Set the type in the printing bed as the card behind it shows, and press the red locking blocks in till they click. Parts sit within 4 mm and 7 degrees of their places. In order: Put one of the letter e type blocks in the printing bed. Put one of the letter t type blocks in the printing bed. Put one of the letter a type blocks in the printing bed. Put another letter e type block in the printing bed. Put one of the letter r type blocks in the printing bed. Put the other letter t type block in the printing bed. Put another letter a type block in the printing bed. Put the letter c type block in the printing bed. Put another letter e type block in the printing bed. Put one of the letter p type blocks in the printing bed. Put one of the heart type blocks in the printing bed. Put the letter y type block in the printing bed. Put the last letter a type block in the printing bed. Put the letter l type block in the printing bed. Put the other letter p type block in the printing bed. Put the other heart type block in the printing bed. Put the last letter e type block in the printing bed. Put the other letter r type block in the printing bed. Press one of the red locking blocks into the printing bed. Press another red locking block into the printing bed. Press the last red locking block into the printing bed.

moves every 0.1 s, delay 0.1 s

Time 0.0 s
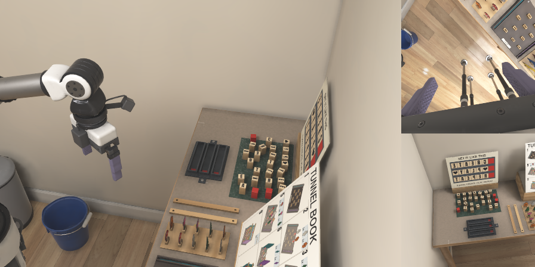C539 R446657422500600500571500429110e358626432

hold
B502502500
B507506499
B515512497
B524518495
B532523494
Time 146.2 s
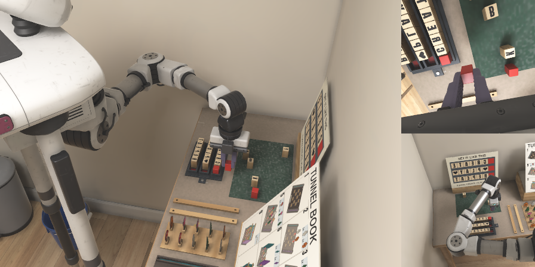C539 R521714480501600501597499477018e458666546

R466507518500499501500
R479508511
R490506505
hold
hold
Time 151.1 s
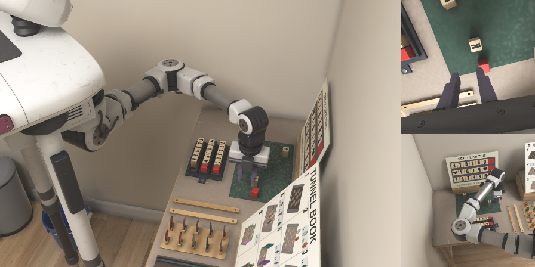C539 R539719466500600501597500474028e477667535

R513507492
R506504497
hold
hold
R499500500
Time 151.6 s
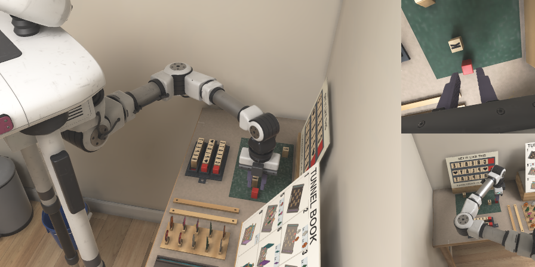C539 R544721462500600501596500473028e484667530

R499503500
R500509500
R500514500
R500516500
R500514500500501499500
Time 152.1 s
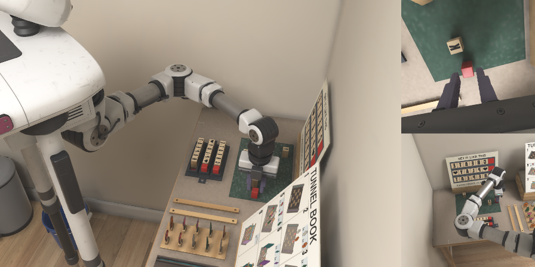C539 R544725462500600501596500473028e483669530

R500510500
R500506500500500500480
hold
hold
hold
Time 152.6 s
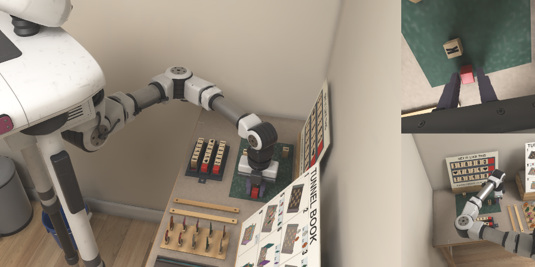C539 R544729462500600501596500473023e483671530

hold
hold
R500497500
R500490500
R500481500
R500474500e500492501
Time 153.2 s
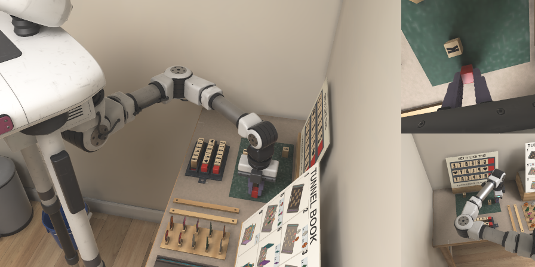C539 R544727462501600501596500473018e483670530

R498472501e498491503
R492480504
R483487510
R470492517500499500500
R458495524500498500500
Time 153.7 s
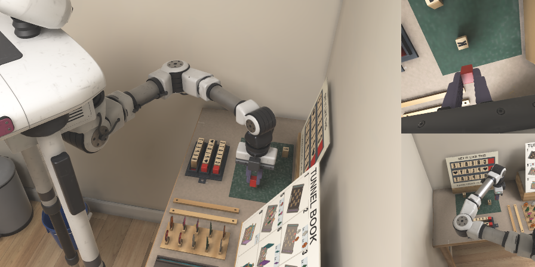C539 R541716464501600501596500473018e481666533

R448497530500498500500
R443498533500498501500
R441500533500498501500e437506526
R444501531500498501500
R449503529500498501500
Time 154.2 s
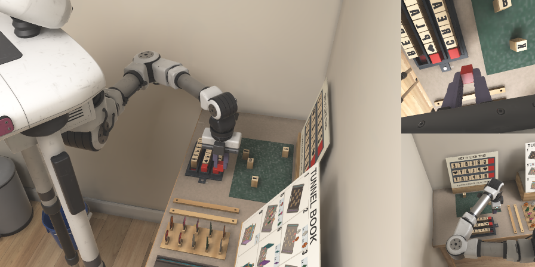C539 R515715480501600501597499476018e454666547

R458505524500498501500
R471507516
R483508509
hold
hold
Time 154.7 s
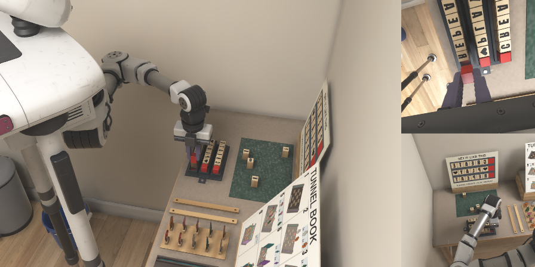C539 R496717490501600501598500479018e430669552

hold
hold
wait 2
R500500501
hold
R500500501
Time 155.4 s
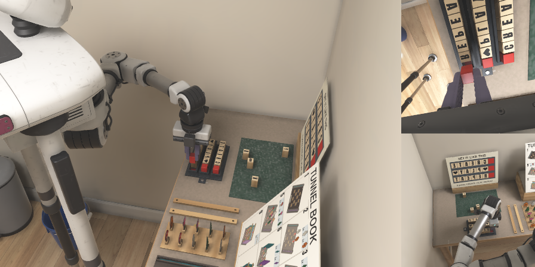C539 R496718491500600501598500478018e429669552

hold
hold
R500508500
R500516500
R500520500
R500518499
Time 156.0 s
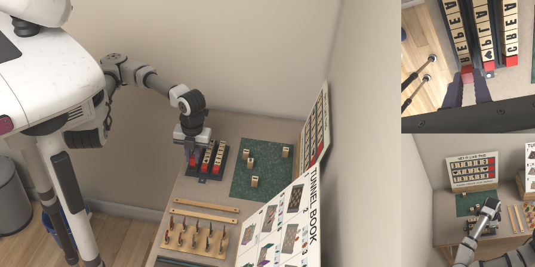C539 R496722491500600501598500478018e429671552

R500514499e499511499
R500510500
R500509500
R500509499
R500509500
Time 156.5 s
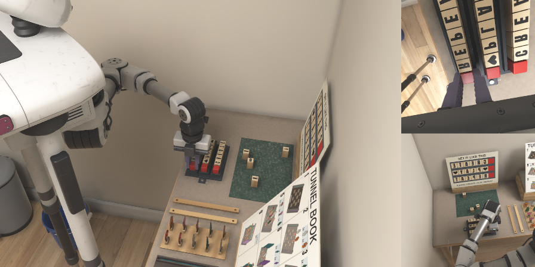C539 R496728491500600501598500479018e428675551

R500512500499500500500
R500512500
hold
R501508500
R500504500
R500501500
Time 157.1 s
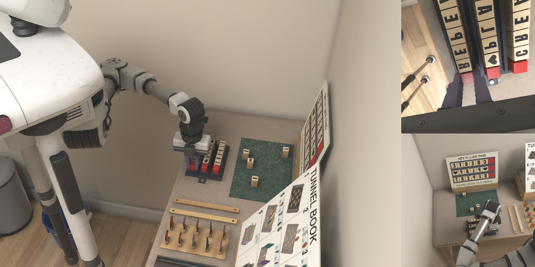C539 R496728491501600501598500479018e428675551

R500499500
hold
hold
R500498500500500500510
hold
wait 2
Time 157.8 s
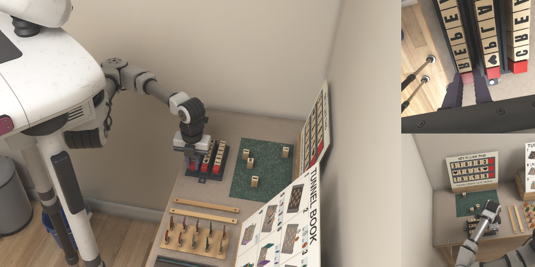C539 R496728491501600501598500479019e428675551

R500499500
hold
R500499500
R500490500
R500480501
R503479502
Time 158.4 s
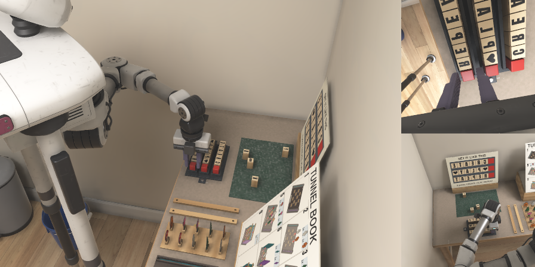C539 R496725491501600501598500479028e428674552

R506481503500500500540
R512475505500500501540
R516465508500500501540e512472501
R519459509500500500540e513461498
R519459509500500500540e511465498
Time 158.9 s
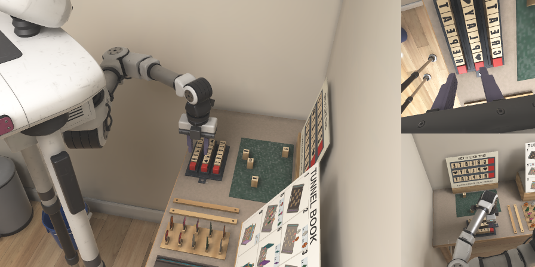C539 R501710493500600501598500479046e432665552

R515469506500500500526
R510481504
R504492502
hold
hold
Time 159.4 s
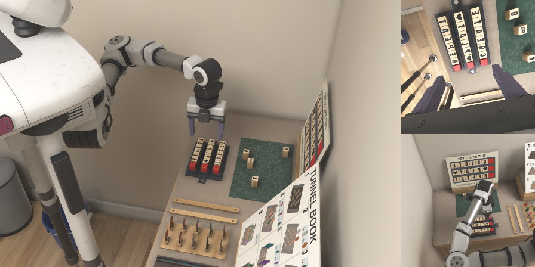C539 R507698495500600501598500479080e436654551

hold
hold
hold
hold
hold
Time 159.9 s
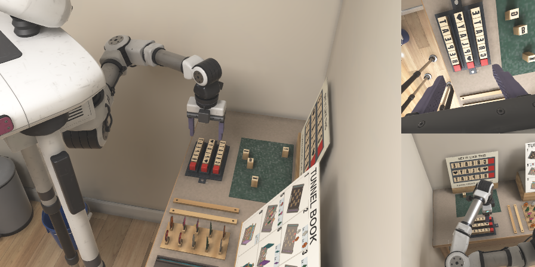C539 R507699495500600501598500479080e436654551

hold
hold
hold
hold
hold
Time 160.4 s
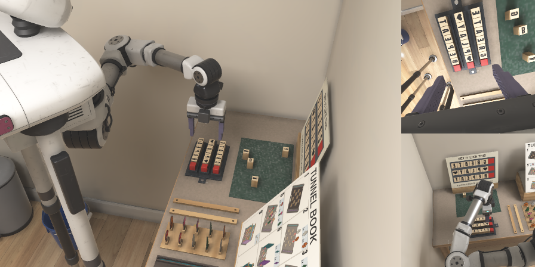C539 R507699495500600501598500479080e436654551

done
